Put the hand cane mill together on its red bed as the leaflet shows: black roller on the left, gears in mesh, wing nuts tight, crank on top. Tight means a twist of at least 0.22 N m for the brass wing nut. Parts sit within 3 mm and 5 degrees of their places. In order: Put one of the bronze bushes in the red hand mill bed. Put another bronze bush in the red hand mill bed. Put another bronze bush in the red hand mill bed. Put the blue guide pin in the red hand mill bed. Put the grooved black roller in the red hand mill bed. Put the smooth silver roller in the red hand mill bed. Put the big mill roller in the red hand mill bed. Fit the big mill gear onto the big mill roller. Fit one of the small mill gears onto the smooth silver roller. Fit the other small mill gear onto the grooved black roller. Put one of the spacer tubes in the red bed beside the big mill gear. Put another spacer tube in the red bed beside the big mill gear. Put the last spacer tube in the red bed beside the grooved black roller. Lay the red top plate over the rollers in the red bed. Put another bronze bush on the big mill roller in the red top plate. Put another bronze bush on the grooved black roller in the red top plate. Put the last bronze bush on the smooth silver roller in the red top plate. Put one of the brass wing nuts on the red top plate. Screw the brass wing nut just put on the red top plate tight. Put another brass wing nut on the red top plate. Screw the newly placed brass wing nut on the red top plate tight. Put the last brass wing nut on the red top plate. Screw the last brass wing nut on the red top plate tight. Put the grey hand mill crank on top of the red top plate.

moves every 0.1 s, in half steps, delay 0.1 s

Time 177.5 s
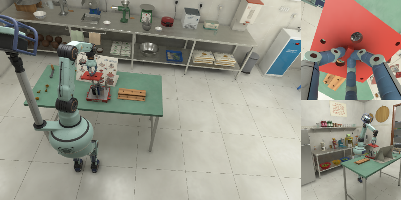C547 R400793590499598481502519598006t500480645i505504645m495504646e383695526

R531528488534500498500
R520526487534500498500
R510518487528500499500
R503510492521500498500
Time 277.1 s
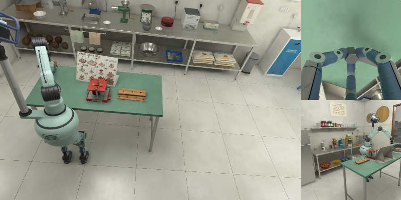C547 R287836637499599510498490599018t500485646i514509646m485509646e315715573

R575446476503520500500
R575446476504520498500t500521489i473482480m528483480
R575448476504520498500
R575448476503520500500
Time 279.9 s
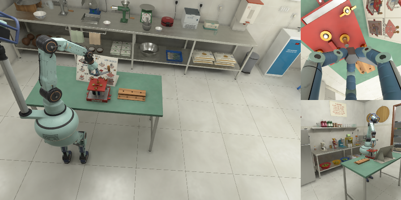C547 R408798596520597514582476552018t500484646i514509646m485509646e349689534

R506522499
R502514501501500498500
R500506500
hold
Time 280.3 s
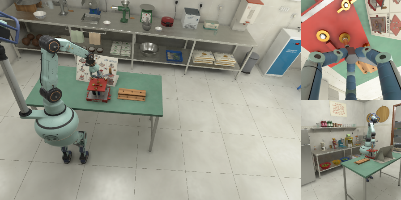C547 R410803596521597513584476549018t500484646i514509646m485509646e352690537

hold
hold
R496502499499502502500
R493506500495504506500
R494506501495504506500
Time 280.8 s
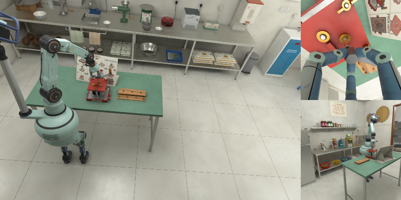C547 R409804596520597512584477549018t500484646i514509646m485509646e352690537

R497508500
R498510499500500500500
R500510497
R500510500
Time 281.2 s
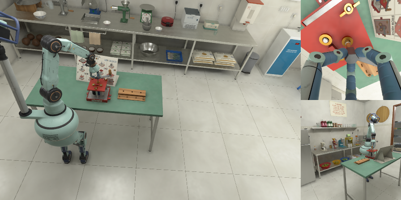C547 R408806596517598509586481548018t500484646i514509646m485509646e354691539

R500510500
R500510500
R500508500
R500508500
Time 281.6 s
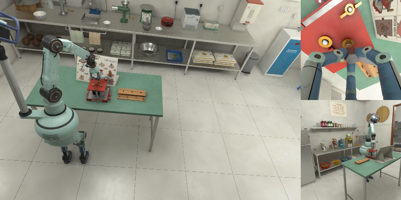C547 R408808596517598509586481548018t500484646i514509646m485509646e355691540

R500510500t500519490
R500508500
hold
R500500497
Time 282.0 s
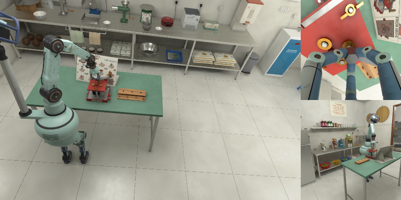C547 R408811596517598509586481548018t500484646i514509646m485509646e355692541

hold
R500500500
R500500500501506498500
R499500502501530498500
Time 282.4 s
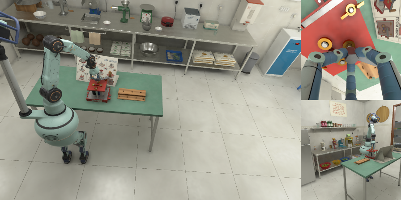C547 R408811596517598509586481548018t500484646i514509646m485509646e355692541

R499500502500550500500
R499500502500558500500
R499500502501558498500
R500500503501558498500
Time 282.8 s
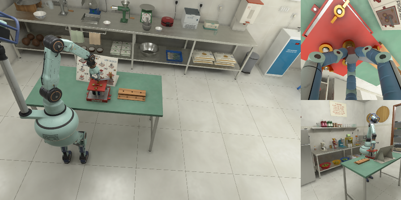C547 R408811596518598504597481518018t500484646i515508646m486510646e356693543

R500500503501558498500
R499500502500560500500i470485477m525480479
R500500500500552500500
R500500500501528498500i468487477m523478479
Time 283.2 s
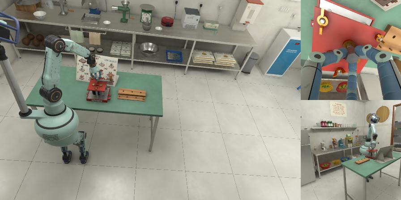C547 R408811596518598496595481475018t500484646i517506647m488511646e357694546

R500500500500502497500
R498500499498470499500
R498500499498452499500
R500500497498454499500
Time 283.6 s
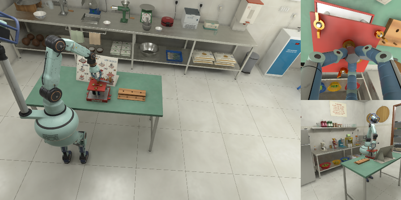C547 R408811596518598496594481473018t500484646i516507646m487510646e357694546

R500500497500468500500
R501500498501484498500
hold
hold
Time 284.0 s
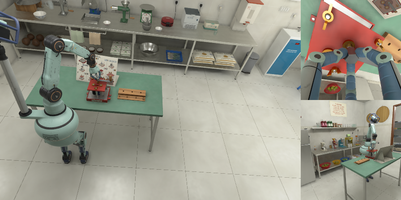C547 R408811596519598501598481497018t500484646i514509646m485509646e356693544

R500498500t500517492i473485481m525483482
R500498500499500502500t500508497i487493493m512491493
Rt500499500i501500500m499500500
Rt500497500i502501500m498501500
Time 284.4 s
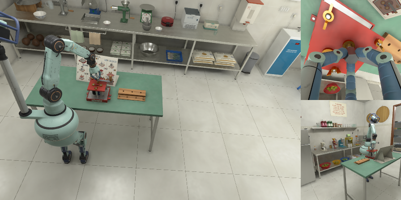C547 R408811596518598500598482497019t500484646i515510646m484509646e356693544

R498498499500500497500t500495500i504502500m497502500
Rt500493500i505503499m495502499
R500500500i505503500m495502500
Ri503501500m497502500
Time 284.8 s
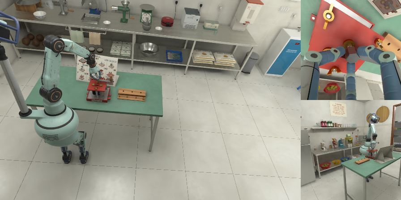C547 R408810596519598500598481497029t500478646i520512646m480511646e356693544

R500496500
R500480500
R498460496500500503500t500492500i507504500m493504500
R489442484500500507500t500484500i513508500m486508500
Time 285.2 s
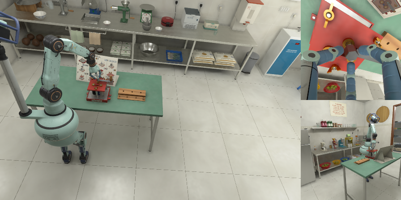C547 R408807596519598500598481497034t500476646i522513646m478513646e355693543

R478434469499500512500
R462436450500500513500
R454446438499500514500t500497500i504502500m497502500
R454452438499502514500
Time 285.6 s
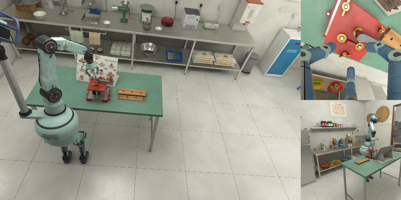C547 R402794587511599501599489497064t500460646i534520646m465520646e348688532

R458460446499502514500
R468470459498500513500
R480482473497500510500
R491492488
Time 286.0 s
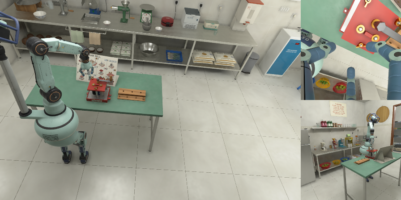C547 R393786577501600501600499497065t500460646i535520646m465520646e339686521

hold
hold
hold
hold
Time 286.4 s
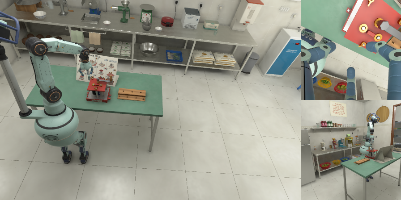C547 R392785576500600500600500497065t500460646i535520646m465520646e338686520

hold
hold
hold
hold
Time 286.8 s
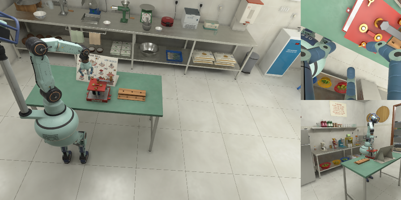C547 R392785576500600500600500497065t500460646i535520646m465520646e338686520

hold
hold
hold
hold
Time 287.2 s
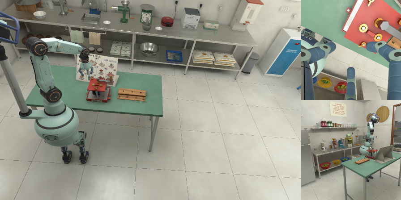C547 R393785576500600500600500497065t500460646i535520646m465520646e338686520

done
